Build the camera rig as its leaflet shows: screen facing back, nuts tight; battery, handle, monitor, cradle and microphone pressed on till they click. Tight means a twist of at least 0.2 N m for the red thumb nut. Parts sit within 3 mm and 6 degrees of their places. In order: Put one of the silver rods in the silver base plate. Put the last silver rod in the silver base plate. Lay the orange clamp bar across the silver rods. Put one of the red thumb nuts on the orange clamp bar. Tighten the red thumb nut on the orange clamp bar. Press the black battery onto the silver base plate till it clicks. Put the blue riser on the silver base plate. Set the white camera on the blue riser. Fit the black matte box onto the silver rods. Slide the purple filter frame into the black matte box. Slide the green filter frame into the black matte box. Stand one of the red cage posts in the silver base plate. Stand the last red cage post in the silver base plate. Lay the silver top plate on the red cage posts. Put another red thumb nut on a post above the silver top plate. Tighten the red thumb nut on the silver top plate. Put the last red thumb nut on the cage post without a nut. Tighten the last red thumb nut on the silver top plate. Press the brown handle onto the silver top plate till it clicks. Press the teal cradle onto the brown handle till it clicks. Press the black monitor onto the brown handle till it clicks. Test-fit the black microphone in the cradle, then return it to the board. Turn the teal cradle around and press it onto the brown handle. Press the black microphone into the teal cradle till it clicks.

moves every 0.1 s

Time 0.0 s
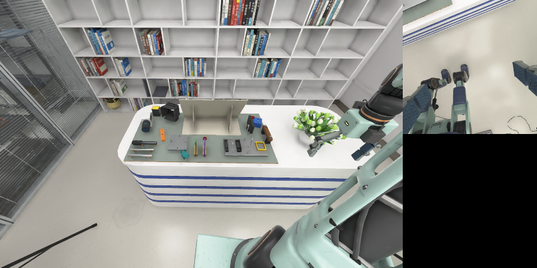C547 R620614324499600500599501489138e564508266

hold
B500501500
B501503500
B503506501
B505509501
B506513502
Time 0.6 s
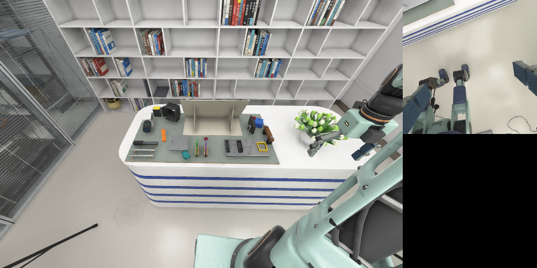C546 R620614324499600500599501489138e564508267

B507516502
B508518502
B509520502
B511524503
B512526503
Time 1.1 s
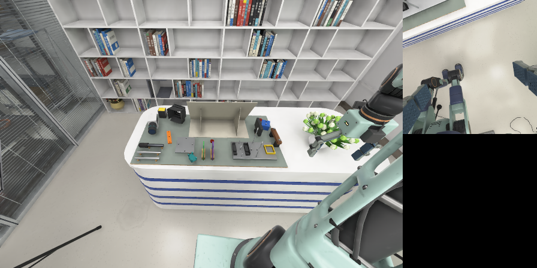C546 R620614324499600500599501489138e564509267

B513529504
B513530504
B514532504
B515533504
B516535504
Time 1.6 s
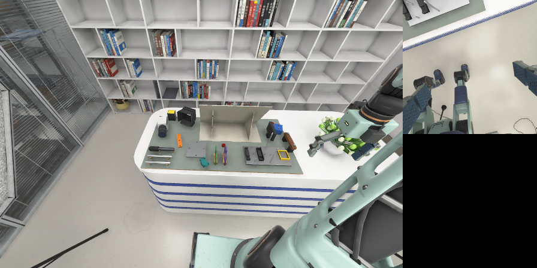C546 R620614324499600500599501489138e564508267

B516536504
B517537504
B517538505
B517539505
B517539505
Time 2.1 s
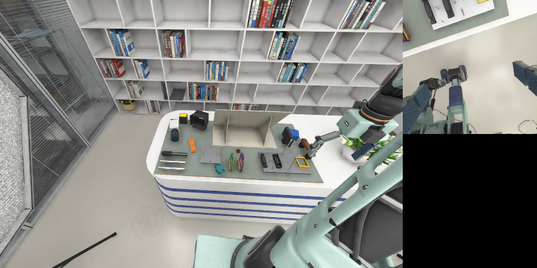C547 R620614324499600500599501489138e564508266

B518539505
B518539505
B518539504
B517538504
B516536505
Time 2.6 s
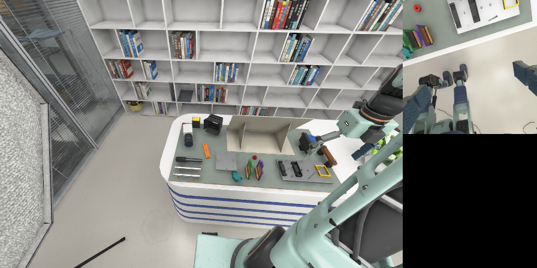C547 R620614323499600500599501489138e565508266

B516536505
B515534504
B515532504
B514531504
B513529503
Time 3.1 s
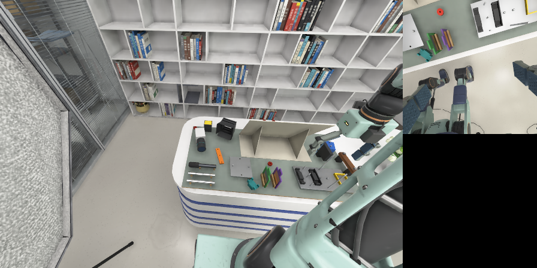C547 R620614324499600500599501489138e564508266

B512527503
B511523503
B510521503
B508519502
B507517502
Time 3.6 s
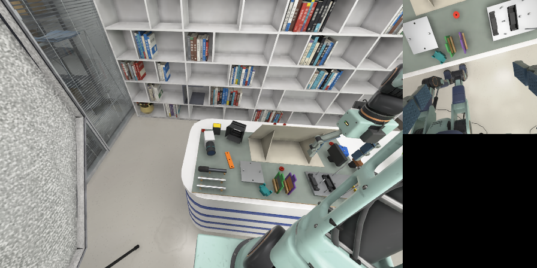C547 R620614324499600500599501489138e564508266

B506513502
B505510501
B503507501
B502504500
hold
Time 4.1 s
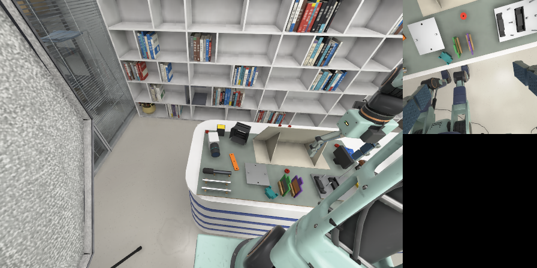C546 R620614324499600500599501489138e564508267

hold
hold
hold
hold
R495497501500492500490
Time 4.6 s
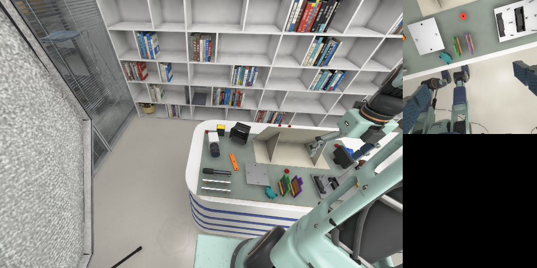C547 R620614324499600500600501490138e564508266

R487496502500484500480
R474503505500481500500
R463513507500481500473
R457520509500482500500
R455524508500485500470
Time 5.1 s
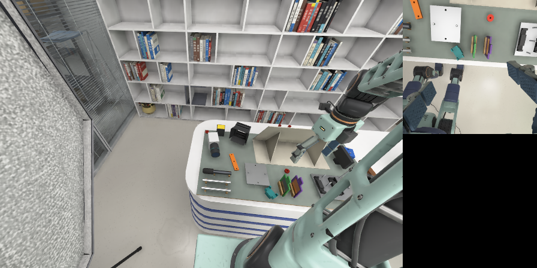C546 R602620327500600500597500525118e559507265

R456525508500488500500
R456526509500488500485
R455528509500485501500
R455528508500484501488
R455527508501483501500
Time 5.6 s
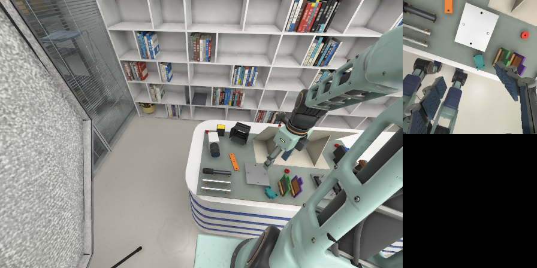C547 R578634331500600499587500550087e556507269

R455527509501483500488
R456527509500483500500
R456527508500484501488
R457527508501484501500
R456528508501483501489
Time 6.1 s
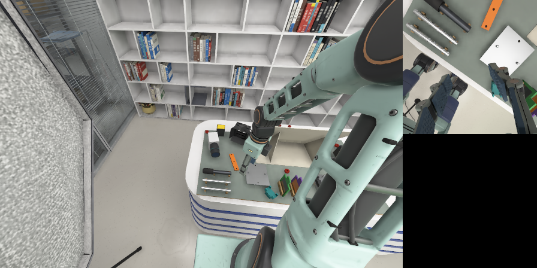C546 R554650336500600500566500575068e556511280

R456527508500484500500
R455528508500485500492
R456527508501487501500
R457528508501488501492
R457529508501487501500
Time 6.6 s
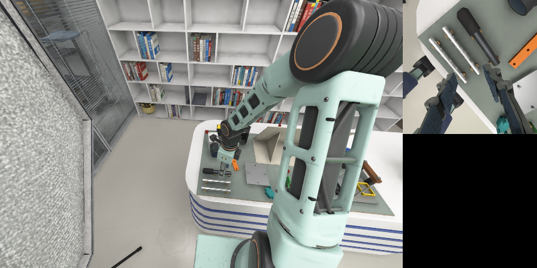C546 R530665341500600500544500590048e549519298

R458531507500486500489
R462531506500484500500
R468529506501482500489
R479524504501483501500
R490516501501487501500
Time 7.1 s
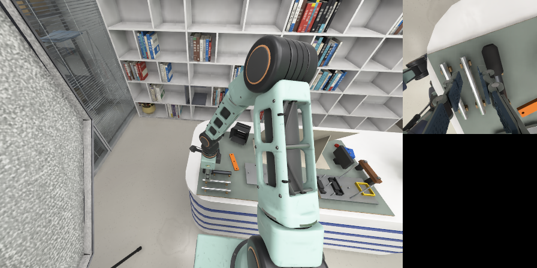C547 R514680343500600499515500599032e538531313

R496508501501493501500
R499502500
R500500500500499500500
hold
hold
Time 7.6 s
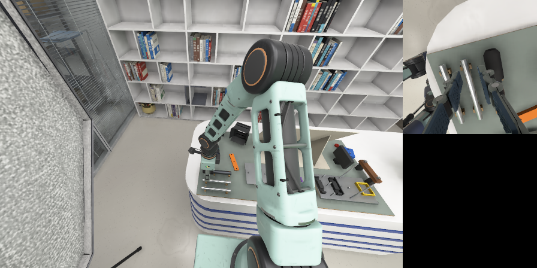C547 R513681344500600500510500599032e538533314

R504505498
R507510496
R507515497
R504517498
R502516499
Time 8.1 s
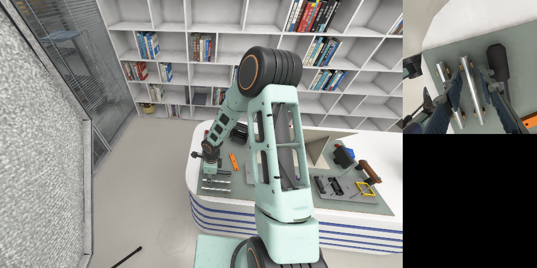C547 R516688342500600500510500599032e536536317

R501512500500500499485
R500507499
R499502498500500500500
hold
hold
R500501500500500500492
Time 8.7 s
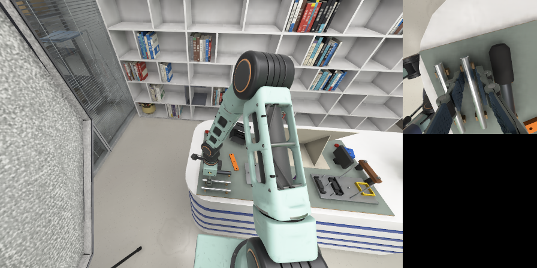C546 R516691342500600500510500599024e535538319

R500501500500500500490
hold
hold
hold
R500501500500500500514
R500501500500500500508
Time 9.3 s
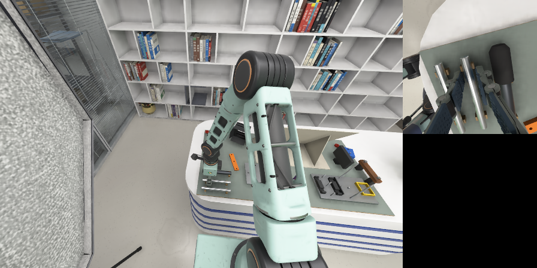C546 R516691342500600500510500599026e535538319

hold
R500500500
R501499500
R503500501
R503500501500500500485
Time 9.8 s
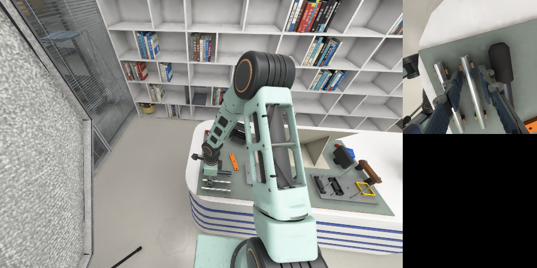C546 R517691342500600500510500599030e535539319

R502500500
R500500498
hold
R500500500
hold
R500500500500500500483
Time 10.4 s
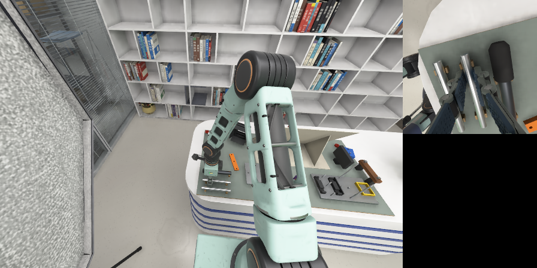C547 R517691342500600500510500599017e535538319

hold
hold
hold
hold
hold
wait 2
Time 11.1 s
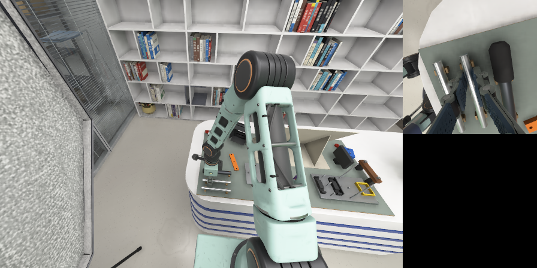C547 R517691341500600500510500599013e535538319

R500491500
R501480500
R503466500
R507457500
R514453499
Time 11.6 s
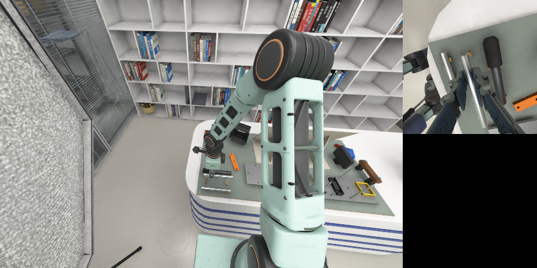C546 R519675342500600500510500599013e542529310

R522455497
R533461497
R541469496
R547477496500501500500
R551484496
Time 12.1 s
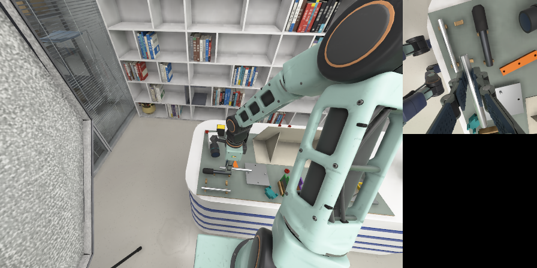C546 R539657339500600501511499599013e556517292

R553492495
R552497495
R553499495
R553499495
R554500495e524504489
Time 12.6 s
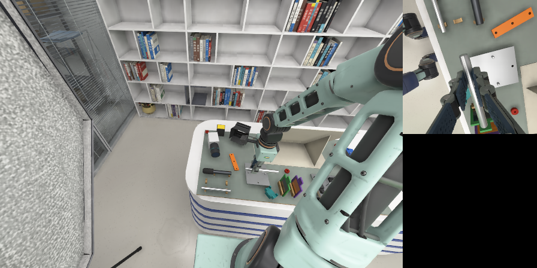C547 R568655336499600500511500599013e568516284

R553500494e524505490
R554500494e522505491
R553500495e521506492
R552500495e521508492
R552500495e521509491
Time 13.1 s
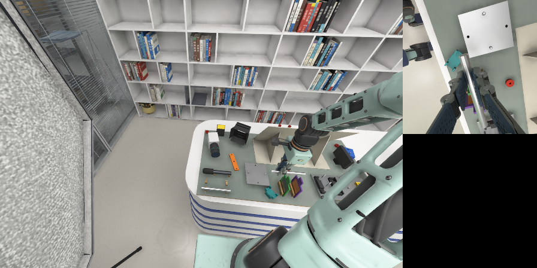C547 R597656333499600500511500599013e582519278

R552500495e522510492
R554500494e522511492
R554501494499500499500e522513493
R553502495e522515494
R552505495e523517496
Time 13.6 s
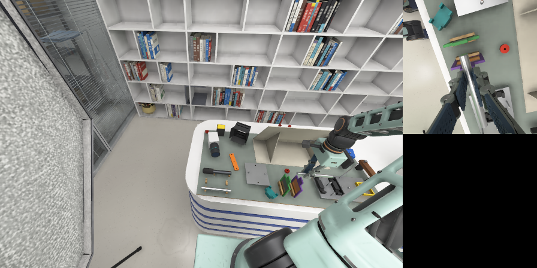C547 R626656331499600500511501599013e595526274

R552510494e525519497
R549518495e526524500
R543526496e525528502
R533534497501501498500
R522538498
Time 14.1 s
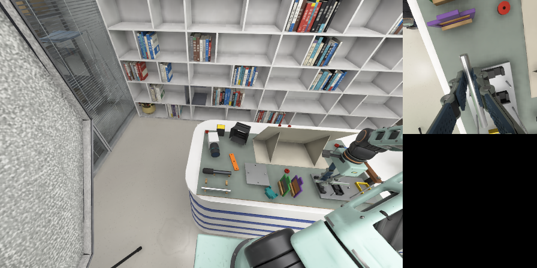C546 R648670328499600500511500599013e609541274

R511532500
R504522501500500499500
R500510501
hold
hold
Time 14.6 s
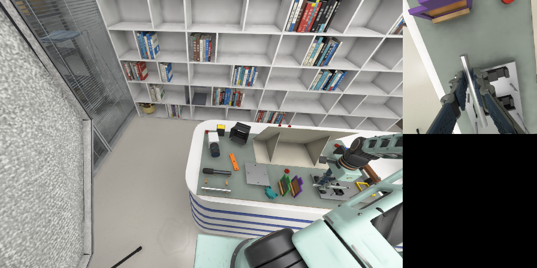C547 R650678328500600500512500599013e613548277

hold
R500501500
R500504499
R500506499
R500506500
R501505500
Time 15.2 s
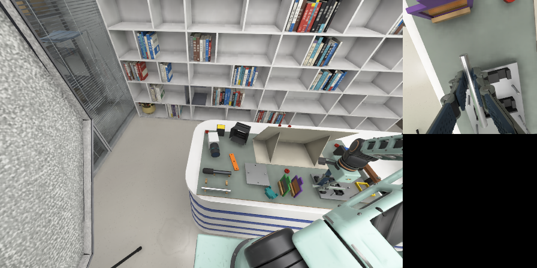C547 R650680328500600500512500599013e613549277

R501505500
R500505500
R500505500
R500505500
R500506500
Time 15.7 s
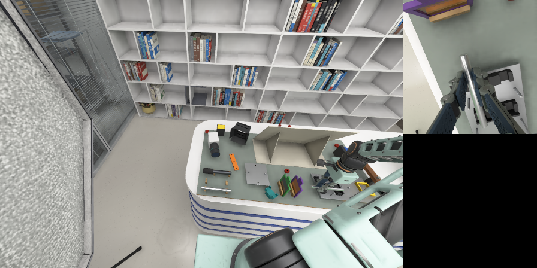C547 R651683328500600500512500599013e614551278

R500506500
R500505500
R500505500
R500505500
R500505500
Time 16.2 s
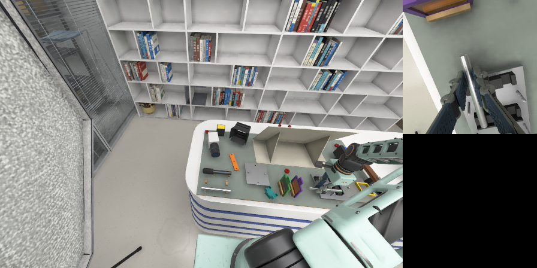C547 R651686328500600500512500599013e615553279

R500504500
hold
R500500500
hold
hold
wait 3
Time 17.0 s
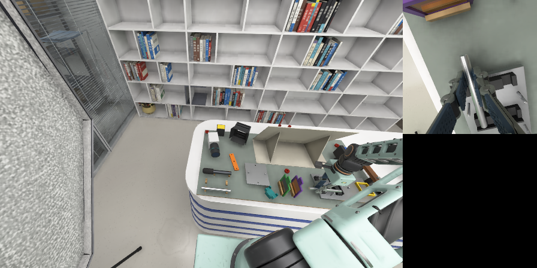C547 R651687328500600500512500599013e615553279

R500500500500500500515
R500500500500500500511
hold
hold
R500495500
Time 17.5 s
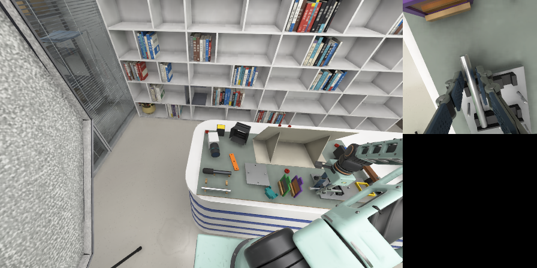C547 R651687328500600500512500599025e615553279

R500486500
R499473500
R496460500
R487454500
R475456500
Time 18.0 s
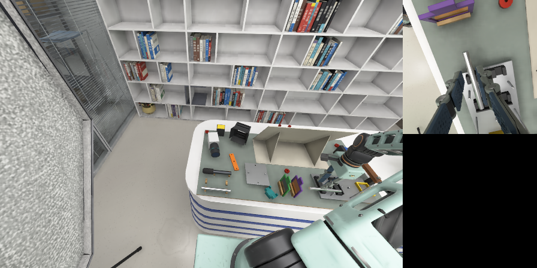C546 R648670328501600500512500599025e609542275

R464465501
R455474501
R449485501499500501503
R447493501
R444499502
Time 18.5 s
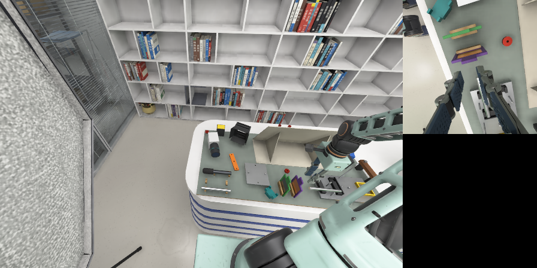C547 R624658328501600500512500599028e594526274

R445502502
R445504501
R446505501
R446504501500499501500
R446504501
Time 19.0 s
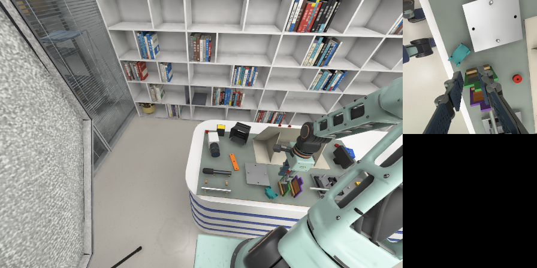C547 R594660329501600500511500599028e581519279

R444504501
R446504501
R446505501
R447505502
R446505501500500501503
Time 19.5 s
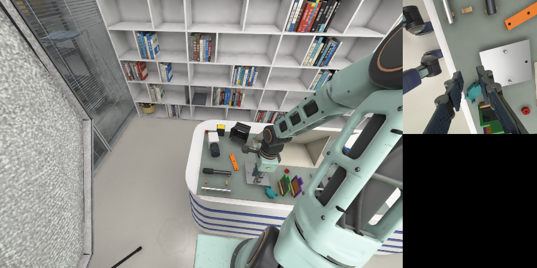C546 R564662329501600499511500599028e567516286

R445504501
R445505501
R445507501
R447510500
R448514500
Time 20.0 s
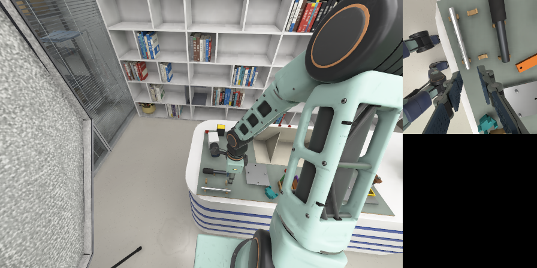C547 R535666330501600499511500599031e551517295

R451521501
R459528501
R472529500
R486524500
R495516500
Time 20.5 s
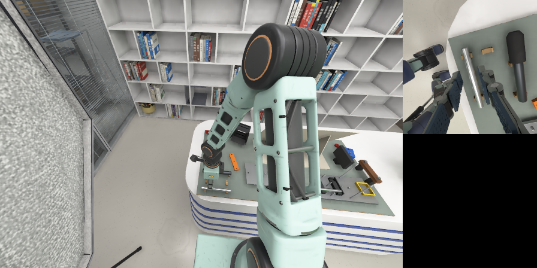C547 R516679330501600499511501599031e535527308

R499507501
hold
hold
R500506499
R499512498
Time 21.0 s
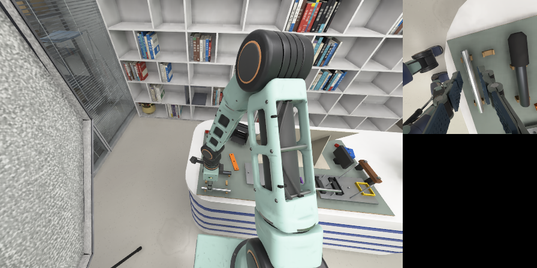C546 R516682330501600500511500599031e533529310

R499516498
R500517499
R500516499
R500513500500500500486
R500507501
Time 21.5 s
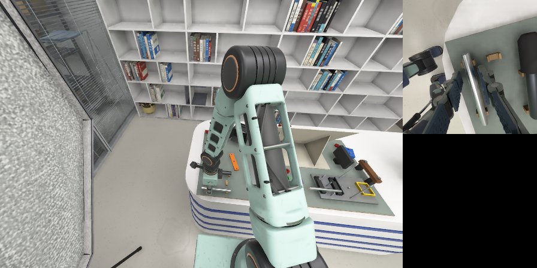C547 R516690330501600499511500599029e527535315

R500502502
hold
hold
R500500500500500500483
hold
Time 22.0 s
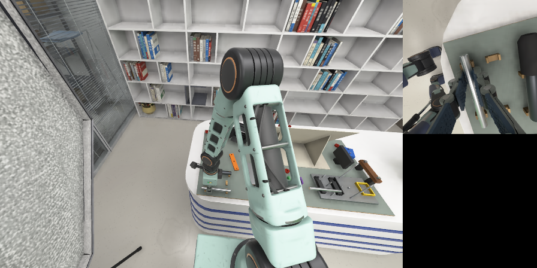C547 R516691330501600500511500599014e527535315

hold
hold
hold
hold
R501490500
